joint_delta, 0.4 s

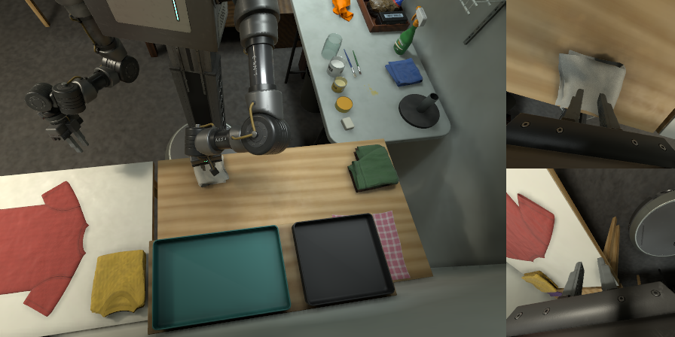R joints -4 -7 16 120 58 -107 -162, 376 -314 911, 34 25 -91, -94 4 -34, 26. L joints 69 19 -122 106 -56 -30 16, 353 156 847, 0 0 -100, 39 -92 0, 27. Torso joints 914. Base. Camera 744 345 1831, -39 -1 -92, -15 99 5

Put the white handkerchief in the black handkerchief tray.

L528453530495451536554513
